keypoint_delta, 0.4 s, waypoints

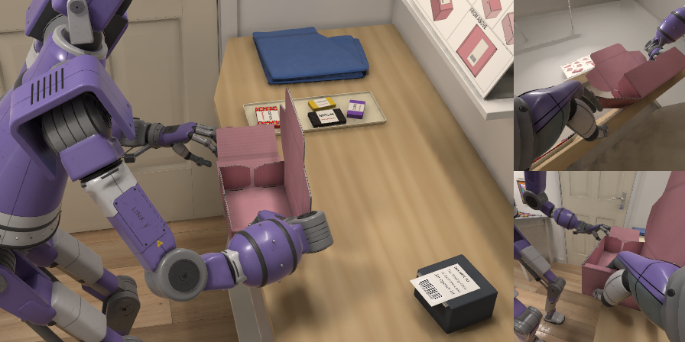R -12 1247 1336, -49 87 6, -13 -15 98, 3, tips 16 43 122, 19 61 125, 5 61 124, -12 60 122. L -110 1258 1671, 79 57 -23, -55 82 17, 34, tips 16 -29 123, 21 -75 126, 4 -82 125, -12 -88 122. Base. Camera 2023, 0 61 79, 100 0 0

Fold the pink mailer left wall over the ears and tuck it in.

R505523503480487493481489484t505530483i501480491m500491496r500495498 L527436496459530479482506448t498516501i500494500m499500500r500506500 B500500500
